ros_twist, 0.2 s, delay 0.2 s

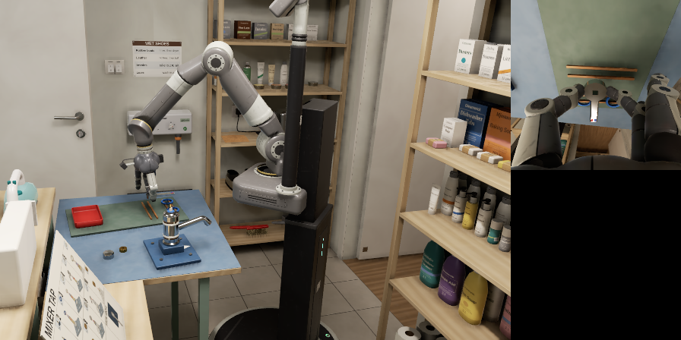R 507 171 93, -6 -8 -100, 75 -66 0, 36, tips 0 -32 175, 30 102 174, 0 27 177, -30 94 177. Base. Camera -563 1661 834, 37 -87 -33, -91 -40 5

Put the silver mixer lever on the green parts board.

twist: {linear: {x: 0.003, y: -0.003, z: -0.005}, angular: {x: 0.00, y: 0.00, z: 0.00}}
gripper: {position: 0.021}
thumb: {thumb_x: 0.000, thumb_y: 0.000, thumb_z: 0.000}
index: {index_x: 0.000, index_y: 0.000, index_z: 0.000}
middle: {middle_x: 0.000, middle_y: 0.000, middle_z: 0.000}
ring: {ring_x: 0.000, ring_y: 0.000, ring_z: 0.000}
cmd_vel: {linear: {x: 0.000, y: 0.000}, angular: {z: 0.00}}
